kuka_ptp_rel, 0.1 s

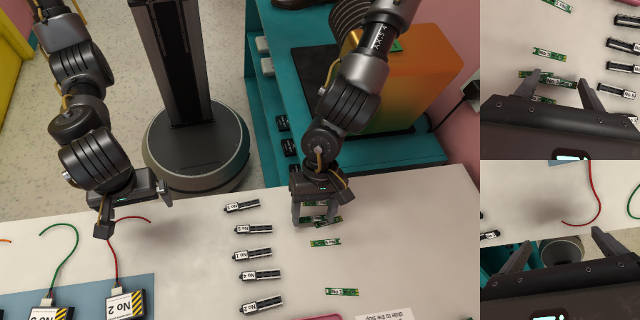R joints 32 -11 -6 78 -16 -113 26, 581 -114 100, 0 0 -100, 0 -100 0, 110. L joints 73 29 -107 73 -37 -23 121, 667 252 39, 46 -5 -88, -11 -99 0, 69. Torso joints 795. Camera 822 46 671, -47 11 -88, 21 98 0

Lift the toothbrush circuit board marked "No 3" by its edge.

R: PTP_REL {A1 -0.02, A2 0.02, A3 -0.08, A4 -0.10, A5 0.00, A6 0.12, A7 0.06}
L: PTP_REL {A1 -0.69, A2 0.41, A3 0.63, A4 3.99, A5 -1.85, A6 -3.94, A7 3.95}
L: GRIP(67.1)
